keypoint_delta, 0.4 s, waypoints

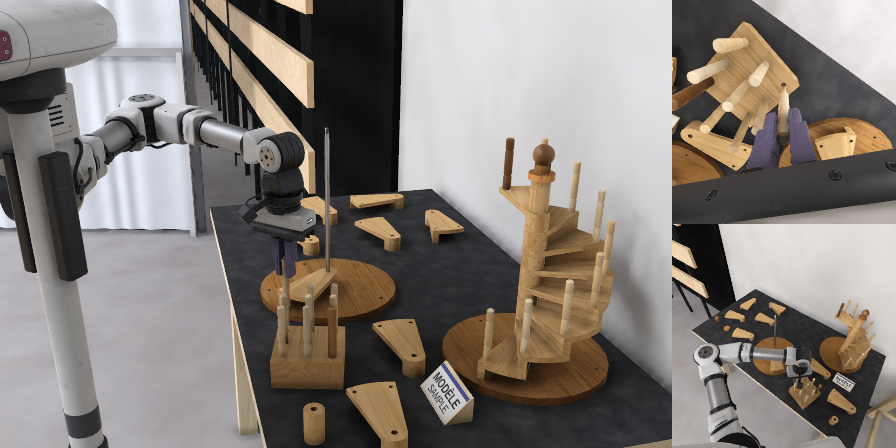R -96 560 1213, 1 100 0, -86 0 52, 12. Base. Camera 746, 0 36 93, 100 0 0

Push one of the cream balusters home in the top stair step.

R495428572491501511506500486 B500500500
